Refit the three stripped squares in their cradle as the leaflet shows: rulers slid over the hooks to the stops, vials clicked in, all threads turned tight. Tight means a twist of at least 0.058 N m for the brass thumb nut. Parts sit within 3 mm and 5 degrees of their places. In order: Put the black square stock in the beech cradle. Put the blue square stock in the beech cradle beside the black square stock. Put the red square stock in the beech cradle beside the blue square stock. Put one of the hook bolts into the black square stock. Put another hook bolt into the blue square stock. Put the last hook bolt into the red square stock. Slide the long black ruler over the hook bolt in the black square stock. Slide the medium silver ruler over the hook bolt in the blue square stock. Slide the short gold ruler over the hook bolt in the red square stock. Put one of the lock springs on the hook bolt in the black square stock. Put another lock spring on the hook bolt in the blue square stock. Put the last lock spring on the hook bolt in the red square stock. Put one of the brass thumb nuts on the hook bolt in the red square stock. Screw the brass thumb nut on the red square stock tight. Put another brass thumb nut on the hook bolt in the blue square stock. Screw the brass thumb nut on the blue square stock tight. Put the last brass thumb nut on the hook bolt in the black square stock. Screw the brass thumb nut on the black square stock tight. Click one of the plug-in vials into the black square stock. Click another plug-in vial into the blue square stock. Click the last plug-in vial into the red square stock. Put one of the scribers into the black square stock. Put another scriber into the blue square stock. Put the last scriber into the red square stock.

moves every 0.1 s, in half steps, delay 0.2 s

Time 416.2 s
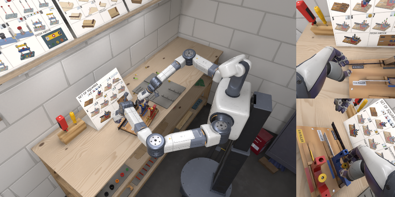C544 R489786529500600501406501466014t515527624i515568625m507543574r490540565l478539559e576713583 L455773487526591533596476490018t515469624i521436625m504437625r488436622l473434610e510723397

Re496498497
R500500500
hold
hold
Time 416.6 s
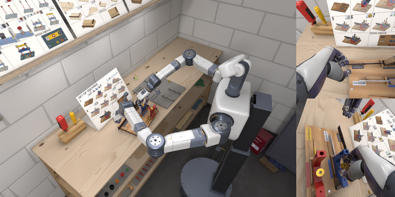C544 R488786529500600500409500459014t515527624i515568625m507544574r490540566l478540559e576714584 L455773487526591533596476490018t515469624i521436625m504437625r488436622l473434610e510723398

hold
hold
R502502500
hold
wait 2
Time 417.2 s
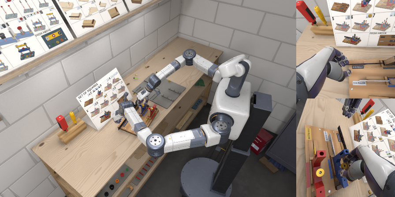C544 R489787529500600500409500460014t515527624i515568625m507544574r490540566l478540559e576714584 L455773487526591533596476490018t515469624i521436625m504437625r488436622l473434610e510723398

Rt500505500i500495500
R500500500500502500500
R502502500500526498500t500501500i500499500e502514502
R502502500500552498500t500505499i501495499m500500499r500501499e498524500
R500500500500570500500t500507498i501492498m500500497r500500497l501500497
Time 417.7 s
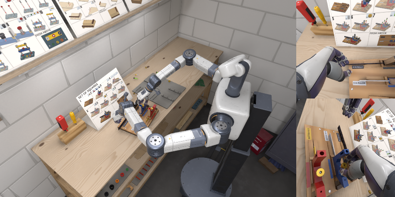C544 R489787530500600500407500464008t515530624i515564626m507544574r490540566l478540559e576714584 L455773487526591533596476490018t515469624i521436625m504437625r488436622l473434610e510723398

R498498500502582502500
R498498500502600500500t501506499m500500497r500500497
R498498498500616500500m500500497r500500497l500500498e446506443
R498498498500628500500m500500497l500500498
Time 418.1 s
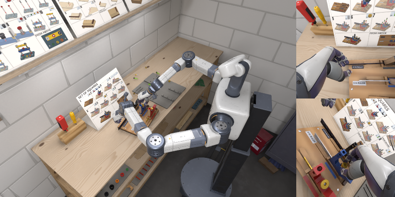C544 R489787530500600500401500517006t515532624i515561625m507544571r490540562l479540556e573718581 L455773487526591533596476490018t515469624i521436625m504437625r488436622l473434610e510723398

R500500500502630500500m500500497r500500497l500501498e433512412
R500500500502632498500
R500498498502614498500t501504499i501497499r500500499l500500499
R503500496500568498500t500501500i500499500m500500501r500500501l500499501e468514443
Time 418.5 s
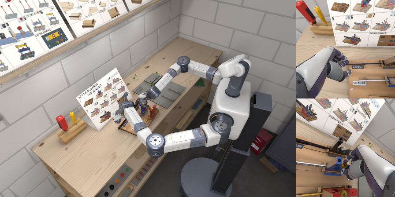C544 R488787530499600499449500586006t515532624i515562625m507544567r491540559l479540554e561721565 L454773487526591533596476490018t515469624i521436625m504437625r488436622l473434610e510722398

R502500498500510498500t500498500i500502500
R502500502500442498500t500496500i499503500
R500498502500394500500t501496500i500504500e544474578
R502500502500372500500t500497500i500502500m500500501r500500501l500500501
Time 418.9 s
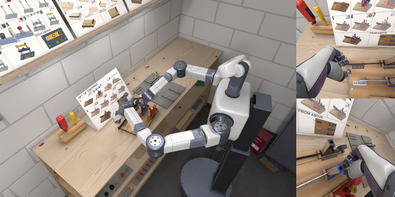C544 R488787529500600500462500593009t515530624i515564625m507544568r491540560l478539555e558722561 L454773487526591533596476490018t515469624i521436625m504437625r488436622l473434610e510723397

R502500500500370500500t500498500i500502500m500499503r500500503l500500502e566480590
R502502500500370500500m500499504r500501503
R500500500498376500500m499499503r499501503l500500502e557482562 Le500498500
R500500500498396502500m499500502r500500502e541478540
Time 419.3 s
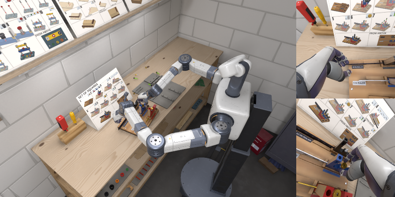C544 R489787530501600501405500533013t515527624i515567625m507543571r491540563l478539556e570718578 L455773487526591533596476490018t515469624i521436625m504437625r488436622l473434610e510723397

R500498500498412502500m500501502r500500502l500500502
R500500500498424502500t500504500i500497500m500501502r500500502l501500502
R498498502498446502500t500505500i500495500
R498500502498474502500i500495500
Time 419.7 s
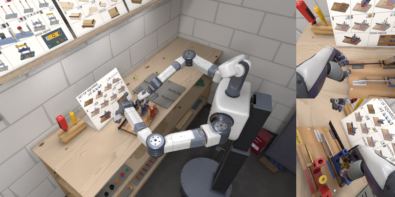C544 R489787529500600501404501471013t515527624i515567625m506543574r490540565l478539559e576715584 L455773487526591533596476490018t515469624i521436625m504437625r488436622l473434610e510723397

R500500500500514500500t500503499i500496499
R500502500500550498500t501507498i501493498m500500497r500500497l500500497e495496495
R500500498500572500500
R500500498500586500500m500500497r500500497
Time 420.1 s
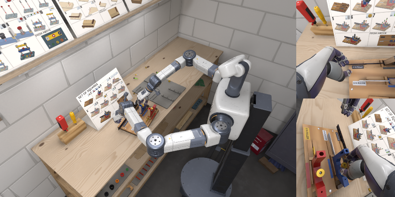C544 R489787530501600500404501473006t515532624i515562625m506544573r490541565l479539559e576715584 L454773487526591533596476490018t515469624i521436625m504437625r488436622l473434610e510723398

R500500500500602500500m500500497r500500497l501501498
R498500500500618500500m500500497l501501498e446510443
R498500500502628500500m500500497r500500497l500500498
R498498498502630500500m500500497r500500497l500500498e430510409
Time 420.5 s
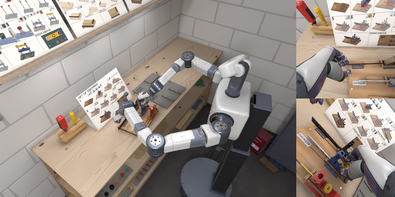C544 R489787530501600499407501537006t515532624i516562625m506544569r490540561l479540555e570717578 L455773487526591533596476490018t515469624i521436625m504437625r488436622l473434610e510723398

R500500498502630500500
R500500498502614498500t500504499i500497499r500500499
R502500498502570498500t500501500i500499500m500500501r500500501l500500501
R502500498502510498500t500498500i500502500
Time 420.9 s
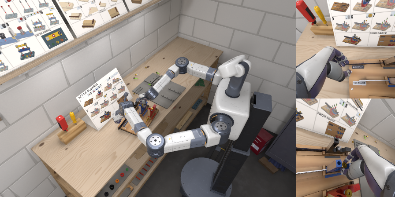C544 R489787530499600499465500594006t515532624i516562625m507544566r490540559l479540553e558721561 L454773487526591533596476490018t515469624i521436625m504437625r488436622l473434610e510723398

R502500500500442498500t501496500i500503500r500500501e521478541
R502500502500394498500m500500501
R501498504500374500500m500500501r500500501l500500501
R502500500500370500500t500498500i500502500m500499503r500500502l501499502e566486590
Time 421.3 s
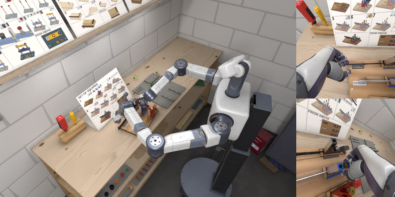C544 R489787529500600500444500583011t515529624i516565625m507544568r491540560l478540554e561719565 L454773487526591533596476490018t515469624i521436625m504437625r488436622l473434610e510723397

R500500500498372500500m500499504l501499504
R500500500498378500500r500500502e556480559 Le500496502
R500500500498396502500i499501500m500500502r500500502l500500502e541476540
R498498502498414502500m500500502r500500502l500500502
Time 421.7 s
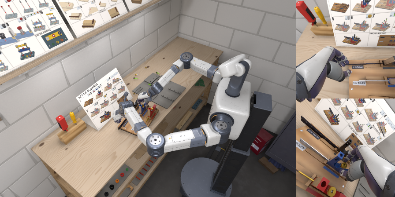C544 R489787529501600500401501513013t515527624i516567625m507543572r491540562l479539558e573716580 L455773487526591533596476490018t515469624i521436625m504437625r488436622l473434610e510722398

R498498502498424502500t500501500i499499500r499500503
R498498502498444502500t500503500i500496500
R500498502500472502500m499501501
R500500500500510500500t500503500i500496500
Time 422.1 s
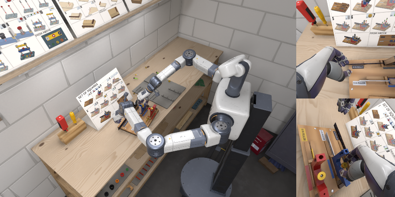C544 R489787530500600500407500463011t515528624i515566625m507543573r490540566l479539560e576715584 L454773487526591533596476490018t515469624i521436625m504437625r488436622l473434610e510723397

R500500498500546500500t500499500i500499500e495496495
R500500498500568500500t501504499i501495498m500500498r500500499l500500498
R500500498500582500500t500506499i501493498m500500497r500500497
R498500500500598500500m500500497l501500497
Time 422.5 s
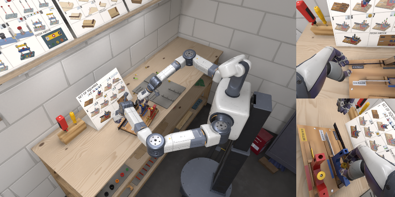C544 R489787530501600500401501483008t515530624i515563625m506544574r490540566l479539559e575715583 L455773487526591533596476490018t515469624i521436625m504437625r488436622l473434610e510723398

R498500500500614502500m500500497r500500497e447508445
R500500500502626500500t501505499m500500497r500500497l501501498
R500498498502630500500t501506499m500500497l500500498e433514414
R500500498502630500500m500500497r500500497l500500498
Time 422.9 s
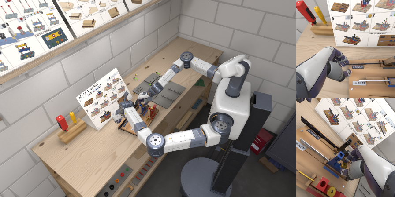C544 R489787530500600499415500552007t515531624i516561625m506544570r490540562l479540556e567716574 L455773487526591533596476490018t515469624i521436625m504437625r488436622l473434610e510722398

R498500498502620500500t501504499i501496499r500500498l500500499e441522403
R500500498500580498500t500501500i500499500m500500501r500500501l500500501
R500498498500524498500t500498500i500501500m500500502
R502500500500454498500t500496500i500503500
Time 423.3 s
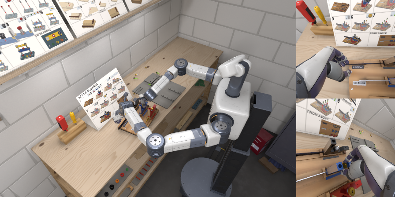C544 R489787529499600500473500596007t515531624i516562625m506544567r490540560l478540555e557720558 L454773487526591533596476490018t515469624i521436625m504437625r488436622l473434610e510723398

R502502502500402498500e541478573
R504500503500374498500m500500501r500500501
R502500502500370500500i499502500m500500502r500500502l501500502e566478592 Le500498500
R502502500498370500500i499502500m500499503l501499502
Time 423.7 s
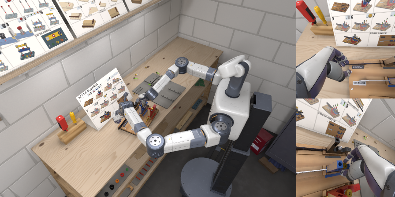C544 R489787530501600500431500573012t514527624i516565625m506544569r490540562l478540556e563717569 L455773487526591533596476490018t515469624i521436625m504437625r488436622l473434610e510722398

R500500500498376500500m500499503r500500502l500500502e561484567
R500498500498392502500i500501500m500500502r500500502l500500502e544480545
R500498500498410502500t501499500m500500502
R500498500498422502500r500500502
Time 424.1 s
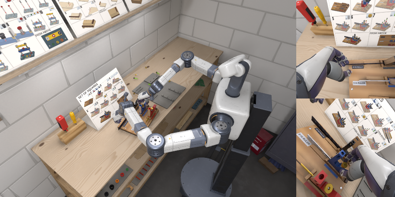C544 R489787529501600501400501508012t514527624i515567625m506543572r490540564l479539558e572715580 L454773487526591533596476490018t515469624i521436625m504437625r488436622l473434610e510723397

R498500500498438502500t500504500i500496500m500500501
R495498503498466502500r500501501
R500502502500502500500i500496500
R502500500500538500500t500502500e502518502
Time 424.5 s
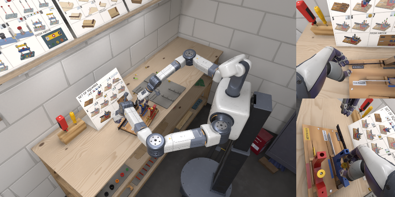C544 R489787530500600500408500460009t515530624i515564625m506543574r490540566l479539559e576714584 L454773487526591533596476490018t515469624i521436625m504437625r488436622l473434610e510723397

R502500498500562500500t501506498i501494498m500500498r500500497l500500498
R500500500500576500500m500500497l501500497
R498500500500592500500t501506499i501494499m500500497r500500497
R498500498500608500500m500500497r500500497l501501498
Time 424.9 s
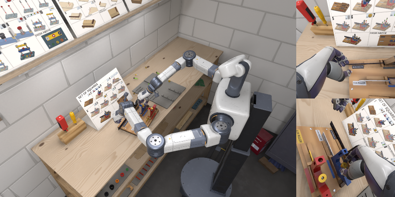C544 R489787530501600500400501493006t515532624i516562625m506543572r490540564l479539557e575717583 L455773487526591533596476490018t515469624i521436625m504437625r488436622l473434610e510723398

R498498498502622500500m500500497r500500497l500500498e438510431
R498500498502628500500t501507498i501494498m500500497r500500497l500500498
R498500498502630500500i500493498m500500497r500500497l500500498e432516406
R500500498502628500500t501506499i500494499
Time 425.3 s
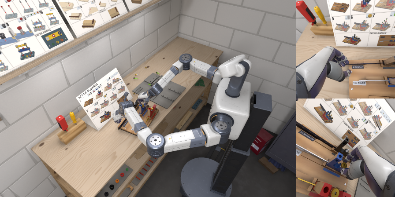C544 R489787530500600499424500565005t515532624i516562625m507543568r490540561l479540555e565719572 L455773487526591533596476490018t515469624i521436625m504437625r488436622l473434610e510723398

R500500498502592498500t500502500i500498500m500500501r500501500l501500500
Rt500499500i501501500r500500502l500500501
R502500500500474498500t500497500i500503500e509486518
R502500500500416498500t500496500i500504500
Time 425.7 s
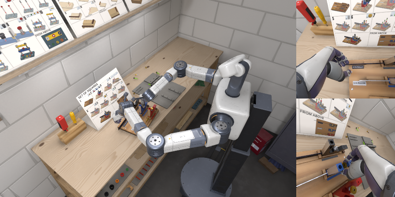C544 R489787529500600500475500597007t514531624i516563626m507543568r490540560l479540554e557723558 L454773487526591533596476490018t515469624i521436625m504437625r488436622l473434610e510723398

R502500502500380500500
R502500502500370500500m500500502r500500501l500500501e567478596
R502500500498368500500t501499500r500500502l500500502
R500498500498372500500t501499500m500500504r500501503l500500503e563484573
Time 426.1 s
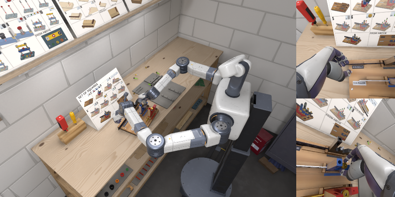C544 R489787530500600500421500561012t514528624i516567626m507543569r490540561l478540555e566719572 L455773487526591533596476490018t515469624i521436625m504437625r488436622l473434610e510723397

R500500500498386500500m500500502r500501503e549480550 Le500496500
R498498502500404502500t500499500i499500499m500500502r500500502l500500502
R498498500498418502500m500500502r500500502
R498498500498434502500e512498510
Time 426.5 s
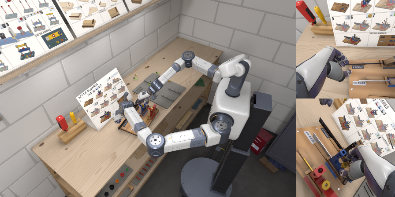C544 R489787530501600501401501489013t515527624i516567626m507543572r490541564l478540558e575716583 L455773487526591533596476490018t515469624i521436625m504437625r488436622l473434610e510722397

R498498502497462504500l501499501
hold
R500500500
R500500500500500500500
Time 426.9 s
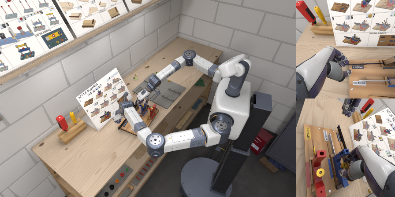C544 R489787530499600500408499460013t515527624i515567625m507543574r491541566l479539559e577716584 L454773487526591533596476490018t515469624i521436625m504437625r488436622l473434610e510722397

Rt500503500i500498500
R500500500500498498500t500505500i500497500
R498500500500500498500i500497500
R498500500500522498500i500497500e496506497
R500500500500550500500i500499500
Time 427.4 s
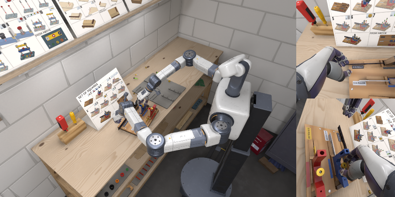C544 R489787530500600500409500460008t515531624i515565625m507543574r491541566l479539559e576716584 L455773487526591533596476490018t515469624i521436625m504437625r488436622l473434610e510722398

R500500498500572500500t501505499i501496499m500500499r500500498l500501499
R500500500500584500500t501508498i501493498m500500497r499500497l500500497
R498500498500602500500l501500497e460508462
R498500498502616500500t501508498m500500497r500500497l501500497e446508443
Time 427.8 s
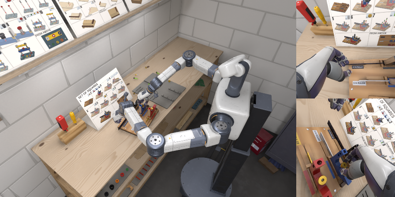C544 R489787530501600500400501500006t515532624i516563625m507543572r490541564l479539558e574716582 L455773487526591533596476490018t515469624i521436625m504437625r488436622l473434610e510722398

R498498498502626500500m500500497r500500497e435506425
R498500498502632500500i501494499m500500497l500500498
R498500498502630500500m500500497r500500497l500500498e435520402
R500500498502612498500t501504499i500496499m500500499r500500499l500500499
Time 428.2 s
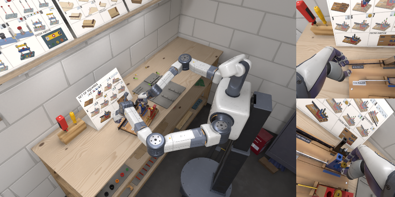C544 R489787530500600499431501573005t514533624i515563625m507543568r490540561l479539555e564719570 L455773487526591533596476490018t515469624i521436625m504437625r488436622l473434610e510722398

R500500498502568498500t501500500i500499499m500500501r500500501l500500501
R502500498500510498500t500498500i500501499m500500502
R502500500500442498500t500497500i500502500e522484543
R502500502500396500500t500497500
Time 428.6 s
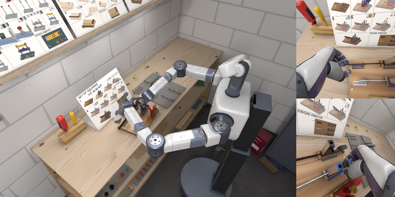C544 R488787529500600500473500596007t514532624i515564625m507543568r490540561l479539555e557722558 L454773487526591533596476490018t515469624i521436625m504437625r488436622l473434610e510722398

R502500502500374500500e559476595
R502500500500370500500i500499500
R500500500500372500500t501498500i500499500m500500502r500500502l501500502e565484577 Le500498500
R500500500498380500500i500501500e555482561 Le500500498
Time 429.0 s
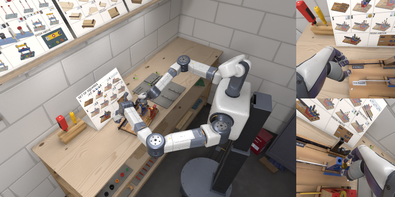C544 R489787530500600500414500552010t514529624i515565625m507543569r490540561l479539555e567718574 L455773487526591533596476490018t515469624i521436625m504437625r488436622l473434610e510722397

R500498502498398502500t501498500m499500502r500500502l500500502e541476540
R500498502498412502500i500502500m499500502r500500502l500500502
R498498502498424502500t501502500i500499500m499500503r500500503l500500503
R498498502498444502500t501504500i500497500
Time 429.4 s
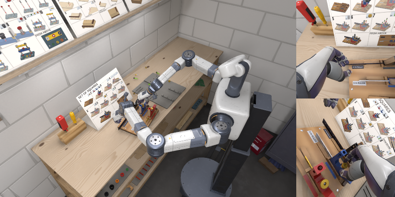C544 R489787529500600501401501483013t515527624i515566625m506543571r490540564l479539558e575714583 L455773487526591533596476490018t515469624i521436625m504437625r488436622l473434610e510722397

Rt500504500
R500500500500510500500t500503500i500496500
R500500498500546498500t500502499l500500499e495496495
R500500498500568500500t500506498i500494498m500500498r500500497l500500497
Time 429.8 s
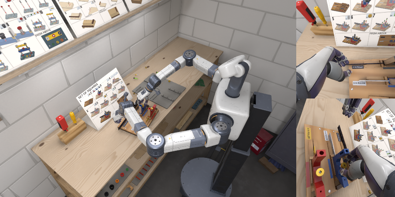C544 R489787530500600500407500463008t515530624i516564625m506543574r490540566l479539560e576715584 L454773487526591533596476490018t515469624i521436625m504437625r488436622l473434610e510722397

R500500498500582500500t500505499i500496499m501500497
R498500500500598500500t501505499i500496499m501500497r500500497l501500497
R498500500500614500500t502506499i501496499m500500497r500500497e447508445
R498500500502626500500i501495498m500500497r500500497l501501498
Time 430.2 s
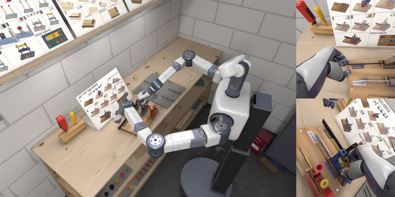C544 R489787530501600499401501514006t514531624i515562625m507543571r490540563l479539557e573716581 L455773487526591533596476490018t515469624i521436625m504437625r488436622l473434610e510722398

R498500498502630500500t502508498i501494498m500500497r500500497l500501498e431512414
R498500498502630500500m500500497r500500497l500500498
R500498498502620498500t501505499i500496499r500500498l500500499e441522403
R502500498502580498500t500501500i500499500m500500501r500500501l500500501
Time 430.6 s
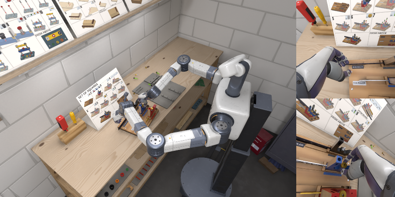C544 R488787530499600499445500583005t514532624i516562625m507543567r490540559l479540554e561718566 L455773487526591533596476490018t515469624i521436625m504437625r488436622l473434610e510722398

R500500498502526498500t500498500i500501500m500500502
R500500500500454498500t500497500i500502500
R500500502500402498500t501498500e541476573
R501498504500374500500
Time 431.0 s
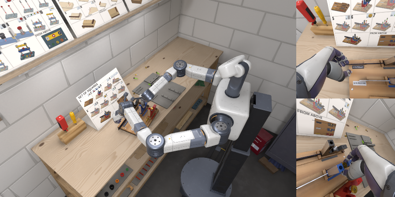C544 R488787529500600500466500594008t514530624i515564625m507543568r491540560l479540555e558720560 L454773487526591533596476490018t515469624i521436625m504437625r488436622l473434610e510722397

R502500502500370500500t501498500i500501500m500500502r500500502l500500501e566476592 Le500498500
R502502500500370500500
R500500498498376500500i500501500m500500502r500500502l500500502e561484567
R500498500498392502500i500501500m500500502r500500502e544478545
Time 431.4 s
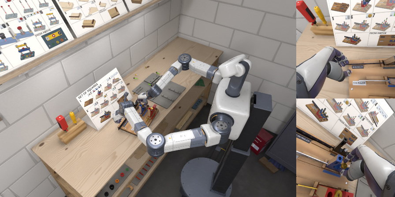C544 R488787530501600501407501537011t515528624i516565625m507543570r491540562l478540556e569716576 L455773487526591533596476490018t515469624i521436625m504437625r488436622l473434610e510722397

R500496502498410502500t500499500i500501500m500500502r500500502l500500502
R500498502498420502500m499500502r500500502
R498498502498438502500t500504500i500497500m499501503r500500502l501499502
R498498502498466502500t500504500l501499502
